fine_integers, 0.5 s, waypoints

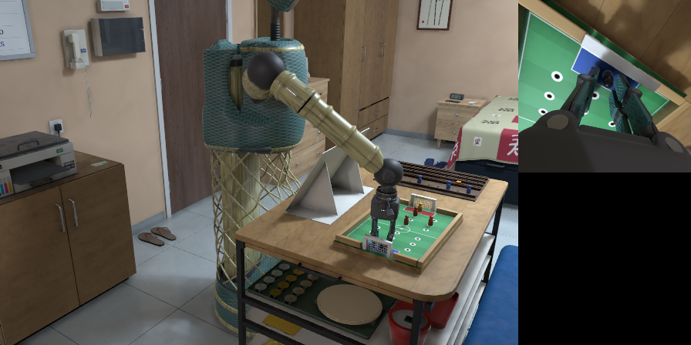R 671 -648 40, 0 0 -100, -100 -1 0, 28. Base. Camera 827 -1996 749, -37 86 -34, 92 39 -1
67057,-64775,3971,-22265,22142,-37,2848,0,0,0

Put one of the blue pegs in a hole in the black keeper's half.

68210,-60943,9336,-22967,21447,99,2848,3,-1,4
